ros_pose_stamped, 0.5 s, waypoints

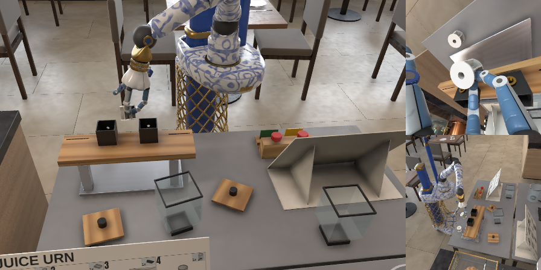R 350 -482 204, 7 -28 -96, 96 28 -1, 67, tips 0 -110 130, 7 4 146, -7 4 146. Base. Camera 1359 -664 891, -72 32 -62, 39 92 3
pose: {position: {x: 0.3496, y: -0.4818, z: 0.2039}, orientation: {x: 0.592, y: 0.793, z: -0.093, w: 0.116}}
gripper: {position: 0.0672}
thumb: {thumb_x: 0.0000, thumb_y: -0.1096, thumb_z: 0.1301}
index: {index_x: 0.0065, index_y: 0.0036, index_z: 0.1459}
middle: {middle_x: -0.0067, middle_y: 0.0038, middle_z: 0.1462}
base: {forward: 0.0000, left: 0.0000, turn_left: 0.000}

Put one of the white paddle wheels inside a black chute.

pose: {position: {x: 0.3906, y: -0.5422, z: 0.2832}, orientation: {x: 0.693, y: 0.647, z: 0.118, w: 0.296}}
gripper: {position: 0.0659}
thumb: {thumb_x: 0.0000, thumb_y: -0.1101, thumb_z: 0.1305}
index: {index_x: -0.0057, index_y: 0.0026, index_z: 0.1396}
middle: {middle_x: 0.0053, middle_y: 0.0025, middle_z: 0.1401}
